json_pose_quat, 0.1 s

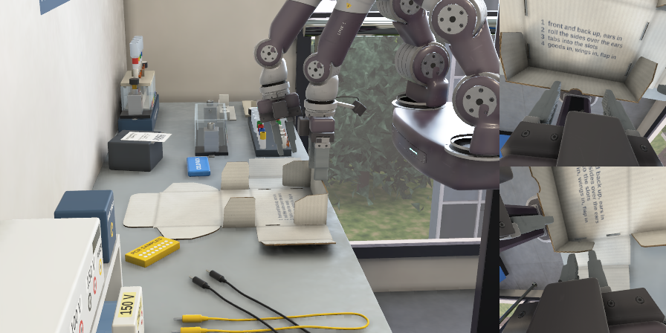R 397 -95 98, -19 14 -97, 98 -1 -19, 20. L 343 18 84, 1 0 -100, -3 -100 0, 70. Base. Camera 613 1461 575, -8 -95 -32, -100 8 0
{"right": {"position": [0.397, -0.095, 0.098], "rotation": [0.117, -0.711, -0.693, 0.020], "gripper": 0.020}, "left": {"position": [0.343, 0.018, 0.084], "rotation": [0.001, -1.000, 0.013, -0.004], "gripper": 0.070}, "base": [0.000, 0.000, 0.000]}

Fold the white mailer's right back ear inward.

{"right": {"position": [0.457, -0.099, 0.099], "rotation": [0.084, -0.714, -0.695, -0.014]}, "left": {"position": [0.344, 0.018, 0.078], "rotation": [0.002, -1.000, 0.013, -0.002]}}
